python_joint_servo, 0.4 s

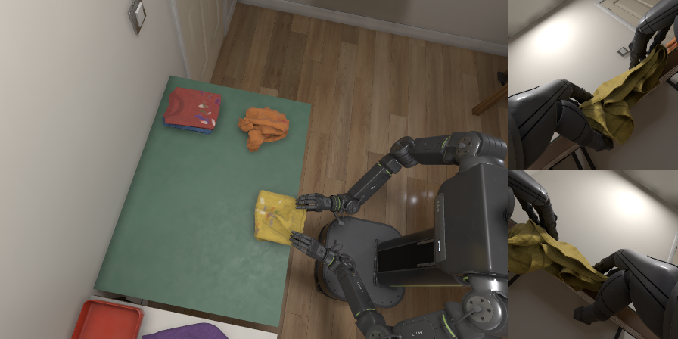R joints 9 26 -63 82 -107 -54 134, 472 -62 -18, 87 23 -44, 42 11 90, 65, tips 13 4 104, 17 82 106, 3 81 105, -11 79 102, -23 77 91. L joints 25 29 -88 82 -89 -68 132, 474 56 -18, 87 -24 -44, -42 12 -90, 64, tips 13 -5 106, 18 -85 106, 4 -78 105, -11 -78 103, -24 -79 90. Torso joints 726. Base. Camera 674 273 1155, 1 -36 -93, -98 -19 7
right.servo_j([0.155, 0.458, -1.105, 1.435, -1.864, -0.942, 2.346])
right.gripper.move(0.065)
right.move_thumb(0.013, 0.004, 0.104)
right.move_index(0.017, 0.082, 0.106)
right.move_middle(0.003, 0.081, 0.105)
right.move_ring(-0.011, 0.079, 0.102)
right.move_little(-0.023, 0.077, 0.091)
left.servo_j([0.438, 0.509, -1.543, 1.428, -1.548, -1.192, 2.297])
left.gripper.move(0.064)
left.move_thumb(0.013, -0.005, 0.106)
left.move_index(0.018, -0.085, 0.106)
left.move_middle(0.004, -0.078, 0.105)
left.move_ring(-0.011, -0.078, 0.103)
left.move_little(-0.024, -0.079, 0.090)
torso.move(0.726)
base.move(0.000, 0.000, 0.000)

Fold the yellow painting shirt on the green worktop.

right.servo_j([0.176, 0.457, -1.096, 1.445, -1.863, -0.935, 2.344])
right.gripper.move(0.058)
right.move_thumb(0.013, 0.008, 0.104)
right.move_index(0.017, 0.079, 0.106)
right.move_middle(0.003, 0.076, 0.105)
right.move_ring(-0.011, 0.076, 0.102)
left.servo_j([0.457, 0.515, -1.529, 1.438, -1.555, -1.185, 2.307])
left.gripper.move(0.000)
left.move_thumb(0.015, -0.060, 0.096)
left.move_index(0.018, -0.075, 0.108)
left.move_middle(0.004, -0.073, 0.105)
left.move_ring(-0.011, -0.077, 0.103)
left.move_little(-0.023, -0.080, 0.090)
